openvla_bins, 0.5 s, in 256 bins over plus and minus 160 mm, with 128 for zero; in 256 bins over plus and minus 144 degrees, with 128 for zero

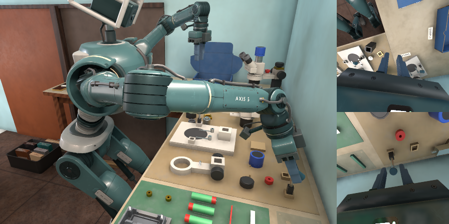R 325 156 599, 42 87 24, 32 -39 86, 36. L 144 -256 1096, 1 91 42, 73 -29 62, 22. Base. Camera 472, -1 -91 -41

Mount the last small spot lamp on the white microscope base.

127 154 141 128 128 128 83 128 128 128 128 128 128 51 128 128 128
